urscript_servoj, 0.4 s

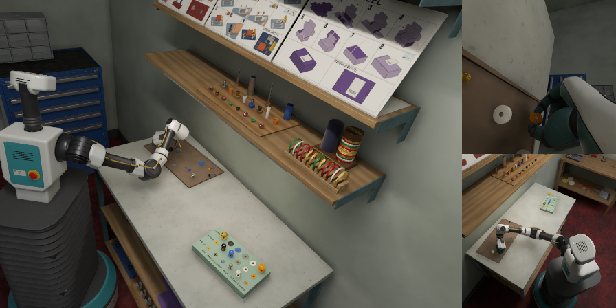R joints 39 50 80 99 -97 -116, 540 -399 41, 58 25 -78, -35 93 3, 5, tips 15 33 124, 15 63 125, 7 44 70, -10 40 62, -21 39 56. Torso joints 238. Base. Camera -1110 -794 1189, 82 -2 -57, 7 -99 13
servoj([0.6784, 0.8749, 1.4025, 1.7212, -1.6970, -2.0286])
rq_move(242)
set_thumb([0.015, 0.033, 0.124])
set_index([0.015, 0.063, 0.125])
set_middle([0.007, 0.044, 0.070])
set_ring([-0.010, 0.040, 0.062])
set_little([-0.021, 0.039, 0.056])
set_torso([0.238])
set_base([0.000, 0.000, 0.0000])

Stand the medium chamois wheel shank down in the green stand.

servoj([0.7101, 0.9467, 1.3588, 1.7591, -1.5389, -1.6290])
rq_move(255)
set_thumb([0.015, 0.040, 0.123])
set_index([0.016, 0.057, 0.123])
set_middle([0.007, 0.044, 0.066])
set_ring([-0.010, 0.041, 0.059])
set_little([-0.021, 0.040, 0.053])
set_base([0.000, 0.000, 0.0005])
